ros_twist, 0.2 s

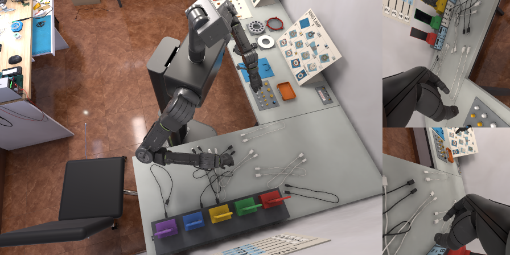R 338 -253 968, 39 -18 -90, 43 90 0, 15, tips 13 20 104, 13 59 105, 5 36 62, -9 33 55, -18 33 50. L 336 256 968, 39 18 -90, -42 91 0, 16, tips 13 -19 105, 13 -59 105, 5 -36 62, -8 -34 55, -18 -33 50. Base. Camera 277 -554 2103, -16 34 -93, 92 40 -1

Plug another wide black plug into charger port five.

right_twist: {linear: {x: -0.076, y: -0.090, z: -0.033}, angular: {x: -0.05, y: -0.09, z: -0.35}}
right_gripper: {position: 0.015}
right_thumb: {thumb_x: 0.000, thumb_y: 0.000, thumb_z: 0.000}
right_index: {index_x: 0.000, index_y: 0.000, index_z: 0.000}
right_middle: {middle_x: 0.000, middle_y: 0.000, middle_z: 0.000}
right_ring: {ring_x: 0.000, ring_y: 0.000, ring_z: 0.000}
right_little: {little_x: 0.000, little_y: 0.000, little_z: 0.000}
left_twist: {linear: {x: 0.000, y: 0.000, z: 0.000}, angular: {x: 0.00, y: 0.00, z: 0.00}}
left_gripper: {position: 0.016}
left_thumb: {thumb_x: 0.000, thumb_y: 0.000, thumb_z: 0.000}
left_index: {index_x: 0.000, index_y: 0.000, index_z: 0.000}
left_middle: {middle_x: 0.000, middle_y: 0.000, middle_z: 0.000}
left_ring: {ring_x: 0.000, ring_y: 0.000, ring_z: 0.000}
left_little: {little_x: 0.000, little_y: 0.000, little_z: 0.000}
cmd_vel: {linear: {x: 0.000, y: 0.000}, angular: {z: 0.00}}
